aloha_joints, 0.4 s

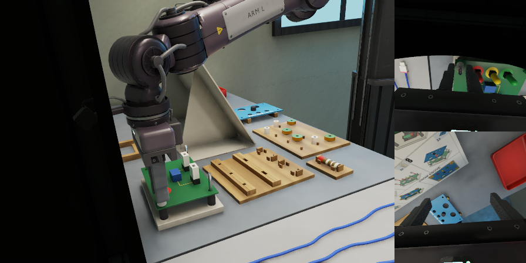R joints 0 -7 -9 106 -22 -108 30, 429 -111 212, 0 0 -100, 0 -100 0, 110. L joints 22 14 36 53 10 -78 -22, 462 536 69, 0 0 -100, 44 -90 0, 21. Torso joints 931. Base. Camera 334 938 322, 13 -93 -36, -99 -10 -9
[0.378, 0.247, 0.634, 0.929, 0.173, -1.367, -0.384, 0.19, -0.004, -0.120, -0.161, 1.856, -0.388, -1.892, 0.532, 1.00, 0.931, 0.000, 0.000, 0.000]

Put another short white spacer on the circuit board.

[0.280, 0.200, 0.604, 1.158, 0.179, -1.524, -0.407, 0.23, -0.005, -0.120, -0.161, 1.857, -0.388, -1.892, 0.531, 1.00, 0.931, 0.000, 0.000, 0.000]
